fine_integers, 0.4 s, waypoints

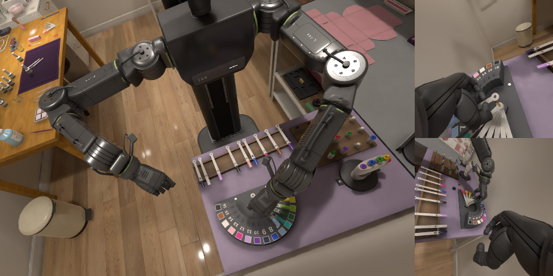R 425 -294 214, 0 0 -100, 67 74 0, 10, tips 15 23 91, 15 56 91, 5 37 62, -8 34 55, -18 32 50. L 544 -46 73, -17 -2 -98, -39 92 5, 0, tips 14 -29 90, 16 -47 92, 5 -36 60, -8 -34 53, -18 -33 48. Base. Camera 684 -107 809, -51 -2 -86, 30 93 -20
42502,-29375,21399,-11330,-29296,44,1042,1451,2325,9073,1467,5580,9110,535,3674,6239,-833,3365,5542,-1784,3244,5006,54380,-4550,7300,5967,-29067,-210,15,1439,-2869,9023,1607,-4653,9160,545,-3635,5957,-798,-3393,5274,-1772,-3320,4762,0,0,0

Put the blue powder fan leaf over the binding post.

42529,-29299,21390,-11363,-29333,-27,1048,1472,2333,9064,1460,5590,9115,467,3680,6219,-843,3420,5534,-1809,3245,5042,55013,-4543,6500,6103,-29182,-237,0,1531,-3209,8891,1641,-4393,9031,542,-3630,5985,-805,-3403,5254,-1756,-3318,4758,16,-60,-2
